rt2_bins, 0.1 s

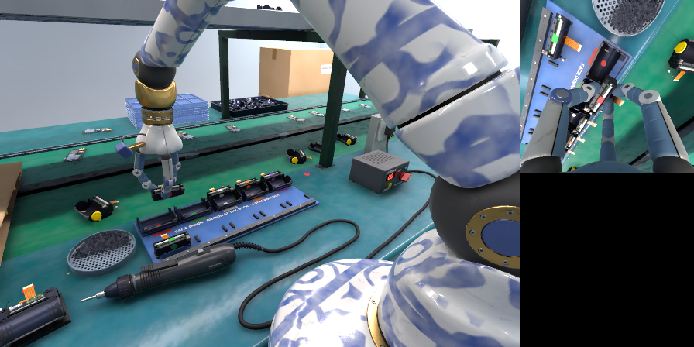R 591 108 90, 1 7 -100, 100 -5 0, 18, tips 0 -19 147, 12 9 145, -12 9 145. Base. Camera 41 283 399, 69 -57 -44, -63 -78 3

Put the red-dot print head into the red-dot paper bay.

0 132 135 121 129 128 128 250 128 128 128 128 127 127 128 128 128 128 128 128
